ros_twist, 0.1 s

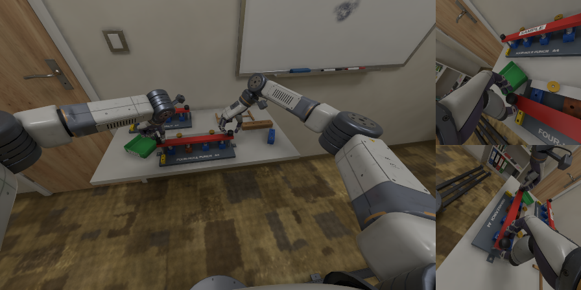R 649 -156 97, 0 -1 -100, 3 100 -1, 35, tips 15 22 124, 23 71 125, 6 72 125, -10 41 62, -21 39 58. L 648 160 97, 0 0 -100, -67 -75 -1, 35, tips 15 -22 124, 24 -72 125, 7 -72 125, -10 -41 62, -21 -40 58. Base. Head -9 44. Camera 131 -14 517, 72 -12 -69, -16 -99 0

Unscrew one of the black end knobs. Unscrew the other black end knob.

right_twist: {linear: {x: -0.010, y: -0.002, z: 0.002}, angular: {x: 0.05, y: -0.01, z: -1.71}}
right_gripper: {position: 0.035}
right_thumb: {thumb_x: 0.000, thumb_y: 0.000, thumb_z: 0.000}
right_index: {index_x: 0.000, index_y: 0.000, index_z: 0.000}
right_middle: {middle_x: 0.000, middle_y: 0.000, middle_z: 0.000}
right_ring: {ring_x: 0.000, ring_y: 0.000, ring_z: 0.000}
right_little: {little_x: 0.000, little_y: 0.000, little_z: 0.000}
left_twist: {linear: {x: 0.000, y: 0.000, z: 0.000}, angular: {x: 0.01, y: -0.01, z: -1.68}}
left_gripper: {position: 0.034}
left_thumb: {thumb_x: -0.002, thumb_y: -0.014, thumb_z: -0.001}
left_index: {index_x: 0.000, index_y: 0.000, index_z: 0.000}
left_middle: {middle_x: 0.000, middle_y: 0.000, middle_z: 0.000}
left_ring: {ring_x: 0.000, ring_y: 0.000, ring_z: 0.000}
left_little: {little_x: -0.006, little_y: -0.009, little_z: -0.002}
cmd_vel: {linear: {x: 0.000, y: 0.000}, angular: {z: 0.00}}
head: {pan: 0.00, tilt: 0.00}
